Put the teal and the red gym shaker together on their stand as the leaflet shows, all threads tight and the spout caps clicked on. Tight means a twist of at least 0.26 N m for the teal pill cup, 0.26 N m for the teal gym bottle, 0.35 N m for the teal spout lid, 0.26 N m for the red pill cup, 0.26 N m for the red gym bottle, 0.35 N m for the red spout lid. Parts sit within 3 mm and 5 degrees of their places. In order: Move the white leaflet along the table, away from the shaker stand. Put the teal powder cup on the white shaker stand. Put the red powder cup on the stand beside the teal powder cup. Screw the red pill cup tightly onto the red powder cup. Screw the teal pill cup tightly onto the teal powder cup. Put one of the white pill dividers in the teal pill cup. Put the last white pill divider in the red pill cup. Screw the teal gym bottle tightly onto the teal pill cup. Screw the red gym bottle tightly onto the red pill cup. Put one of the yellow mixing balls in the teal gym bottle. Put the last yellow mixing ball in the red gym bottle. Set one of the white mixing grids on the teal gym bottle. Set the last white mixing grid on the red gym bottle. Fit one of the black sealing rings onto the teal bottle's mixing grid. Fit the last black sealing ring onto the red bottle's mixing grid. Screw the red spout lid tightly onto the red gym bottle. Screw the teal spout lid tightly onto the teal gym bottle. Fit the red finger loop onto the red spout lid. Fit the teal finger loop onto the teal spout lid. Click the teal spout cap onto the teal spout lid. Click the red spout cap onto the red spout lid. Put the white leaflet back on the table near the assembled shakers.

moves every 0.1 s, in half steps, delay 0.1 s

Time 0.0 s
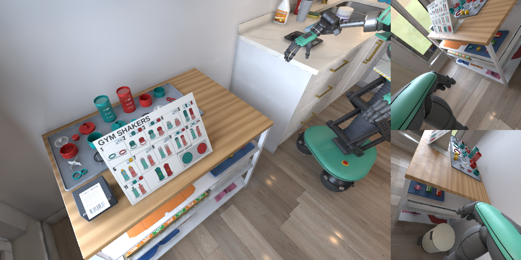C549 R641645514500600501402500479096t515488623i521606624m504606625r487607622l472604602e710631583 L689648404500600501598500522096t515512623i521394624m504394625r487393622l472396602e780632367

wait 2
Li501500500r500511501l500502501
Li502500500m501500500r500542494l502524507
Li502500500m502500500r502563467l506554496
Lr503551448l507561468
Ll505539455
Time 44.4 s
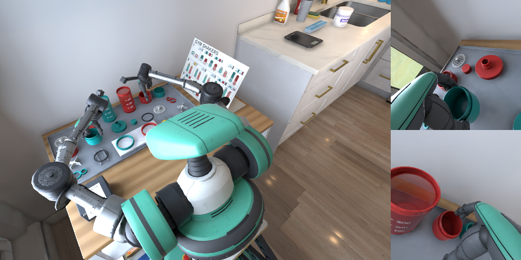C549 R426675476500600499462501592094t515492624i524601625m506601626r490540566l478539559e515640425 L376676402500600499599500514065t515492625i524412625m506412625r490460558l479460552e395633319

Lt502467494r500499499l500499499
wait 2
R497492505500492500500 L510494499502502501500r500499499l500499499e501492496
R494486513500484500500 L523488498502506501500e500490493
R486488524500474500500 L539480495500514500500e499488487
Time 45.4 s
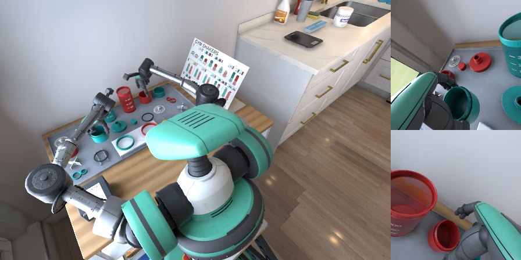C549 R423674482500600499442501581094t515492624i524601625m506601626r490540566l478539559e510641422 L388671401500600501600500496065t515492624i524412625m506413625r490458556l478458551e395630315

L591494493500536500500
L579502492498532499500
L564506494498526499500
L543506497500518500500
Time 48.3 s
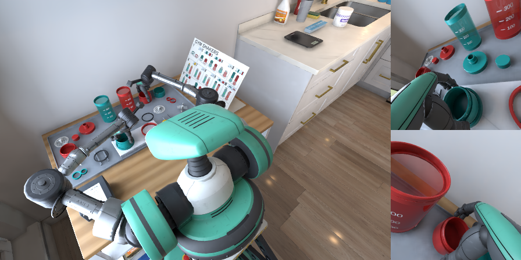C549 R422684483501600499438501579082t515498625i524594625m506596626r490540566l478539559e510646423 L412682399500600501593500463067t515494624i524412625m506412625r490458556l478458551e393633314

Rt500511500i500495500m500490500 Lt500501500i500498500m500498500
Rt500499500i500501500m500495500 Lt500502500i500497500m500497500
Rt500511500i499495500m500496499r500500499l500500499 Lt500509500i500493500m500492500r500501504l500501503
Rt501523498i499488499m500491498r500500497l501500497 Li500493500m500492500
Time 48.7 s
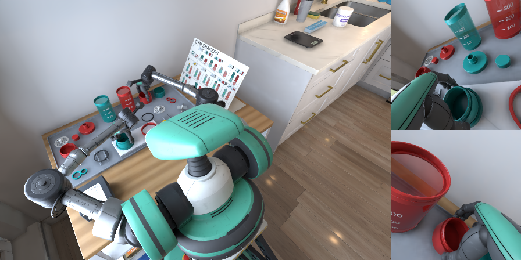C549 R422684483501600499438501579068t515504625i524587625m506587626r490540566l478539559e510646423 L412682399500600501593500463072t515496624i524409626m506409625r490458556l478458551e393634314

Rt501535496i499484499m500486497 Lt500506500i500496500m500496500r500503504l501502506
Rt502533496m500485497r500500497l501501497 Lt500501500r500501505l500501503
R501494498t502534495i499482499m500483497r500500497l501501497 L500492500l500500503
R501484498 L500480500t500499500r500499503l500500502
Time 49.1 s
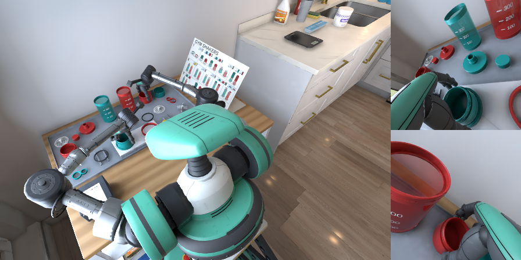C549 R422684483501600499438501579065t515506625i524586625m506587625r490540563l479539556e510646423 L412682399500600501593500463087t515504624i524403626m506403625r490461561l478460556e393634314

R500472500r500500497l500500498 L501468498r500500502e506480499
R500464500 L501460498r500500502
R501464498m499483497r500501497l500500498 L501462498l500500501
R501474498 L501474498
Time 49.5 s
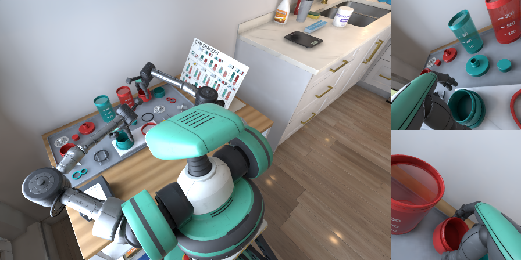C549 R422679483500600499438501579065t515506625i524585626m507587625r490540559l479540554e509643422 L412676399500600501593500463086t515503624i524403626m506403625r490460565l478460558e394630313

R500484500 L500484500
R500492500r500501498l500501499 L500492500
Ll501501501
hold
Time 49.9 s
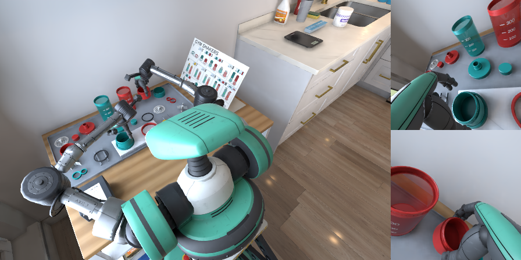C549 R422676483501600499438501579065t515506625i524585626m506587625r490541557l479540552e509641421 L412672399500600501593500463086t515503624i524403626m506403625r490460566l478460559e394629313

Rt503533495r499502499l500501499
R505496496 L496494499t500502500i500498500m500498500
R514488490500502500500 L488486497
R532478480500504500500 L473474494t500502500
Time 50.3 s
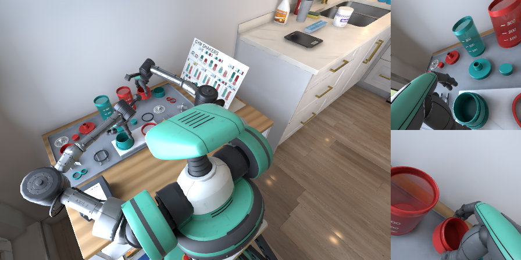C549 R422675483501600499439501579065t516506625i524585626m506586625r490543556l478542551e509641422 L412671399500600501593500463088t515504624i524401625m506402625r490460566l479461560e394629313

R555470464500508500500 L453464491
R570472448500510500500e599486539 L431466488
R578480432500512500500 L410476484
R569490416498512499500 L398492481e486510455
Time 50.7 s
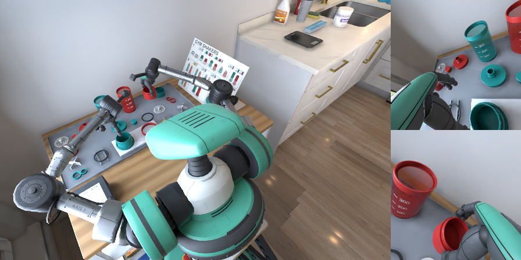C549 R435670474500600501444499583065t516506625i524585626m506586625r490543556l478542551e526640429 L399665397500600500593500463090t515506624i524401625m506401625r490460566l479461560e393629308

R553494405498512499500 L395508481e487512458
R531496396498512499500 L395518481e489516462
R511502390497512498500 L396528479
R496500387497512498500 L397530482
